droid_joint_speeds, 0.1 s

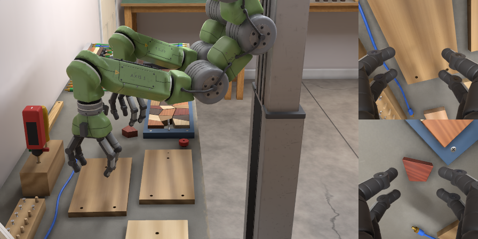R joints -29 -22 35 101 116 152 10, 347 -52 65, 0 -1 -100, -71 70 -1, 56, tips 19 -36 146, 18 36 146, -18 36 147, -18 -37 146. L joints 21 -32 66 75 54 -140 16, 397 318 89, 0 0 -100, -96 29 0, 65, tips 19 40 146, 18 -41 147, -18 -41 147, -18 41 147. Torso joints 802. Base. Camera 189 1386 679, 0 -92 -40, -100 1 0

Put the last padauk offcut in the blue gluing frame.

[0.01, 0.16, -0.08, -0.07, 0.01, 0.02, 0.30, 0.55, 0.000, 0.000, 0.000, 0.000, 0.000, 0.000, 0.000, 0.000, 0.000, 0.000, 0.000, 0.000, 0.00, 0.00, 0.00, 0.00, 0.00, 0.00, 0.00, 0.49, 0.000, 0.000, 0.000, 0.000, 0.000, 0.000, 0.000, 0.000, 0.000, 0.000, 0.000, 0.000, 0.000, 0.000, 0.000, 0.00]
